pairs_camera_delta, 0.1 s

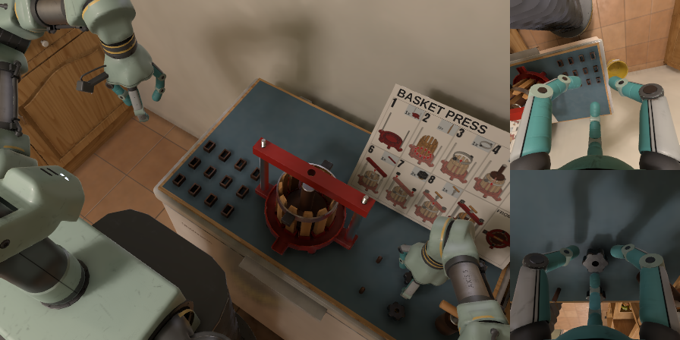R 370 253 954, 2 53 85, 41 77 -49, 54, tips 0 -35 146, 30 18 146, -30 17 147. L -236 -140 856, 2 53 85, -95 -25 18, 47, tips 0 32 146, 28 -16 147, -28 -16 147. Base. Camera 990, -3 -52 -85

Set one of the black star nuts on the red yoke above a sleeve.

R: position x=+0 y=+2 z=+3 rotation rx=+0.1 ry=+0.1 rz=+0.0 thumb thumb_x=+0 thumb_y=+0 thumb_z=+0 index index_x=+0 index_y=+0 index_z=+0 middle middle_x=+0 middle_y=+0 middle_z=+0 | L: position x=+0 y=+0 z=+0 rotation rx=+0.0 ry=+0.1 rz=+0.0 grip=+1 thumb thumb_x=+0 thumb_y=+0 thumb_z=+1 index index_x=+0 index_y=-1 index_z=+0 middle middle_x=+0 middle_y=+0 middle_z=+0 | base forward=+0 left=+0 turn_left=+0.0
